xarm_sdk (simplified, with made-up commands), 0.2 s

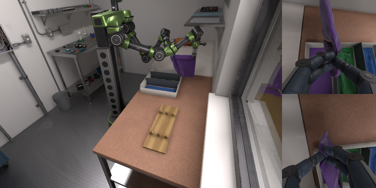R 746 -97 255, 0 -1 -100, -24 -97 1, 0, tips 0 -16 143, 12 -3 143, -12 0 145. L 562 -45 250, 48 -27 -83, -34 -93 10, 0, tips 0 14 142, 12 3 144, -12 3 144. Base. Camera 465 -1457 768, -14 81 -57, 99 13 -6
right.set_servo_cartesian([745.8, -97.2, 254.8, 179.6, 0.0, -14.1])
right.set_gripper_position(0)
right.move_thumb(0.0, -16.2, 142.8)
right.move_index(11.5, -2.6, 143.5)
right.move_middle(-11.5, -0.2, 144.7)
left.set_servo_cartesian([561.7, -44.9, 250.2, 173.4, -33.0, -16.6])
left.set_gripper_position(0)
left.move_thumb(0.0, 13.9, 142.4)
left.move_index(11.5, 3.0, 144.0)
left.move_middle(-11.5, 2.8, 143.6)
base.move(0.0, 0.0, 0.0)

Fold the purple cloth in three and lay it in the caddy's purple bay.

right.set_servo_cartesian([744.9, -79.1, 263.2, 179.8, 0.1, -13.5])
right.move_thumb(0.0, 9.5, 129.5)
right.move_index(11.5, -21.0, 132.2)
right.move_middle(-11.5, -20.8, 132.3)
left.set_servo_cartesian([556.8, -31.1, 258.2, 173.7, -36.6, -17.5])
left.move_thumb(0.0, -11.4, 127.8)
left.move_index(11.5, 22.8, 131.6)
left.move_middle(-11.5, 20.8, 131.9)
